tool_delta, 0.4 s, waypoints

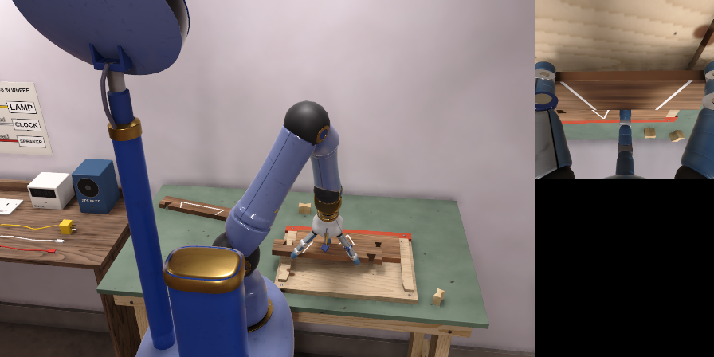R 146 977 1263, 5 96 28, -77 -15 62, 132, tips 0 -101 137, 92 55 131, -11 8 149. Base. Camera 1051, -2 50 86, 100 3 0

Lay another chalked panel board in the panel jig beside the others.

R496437505501499499485t500505503i494500504m512492493 B500500500
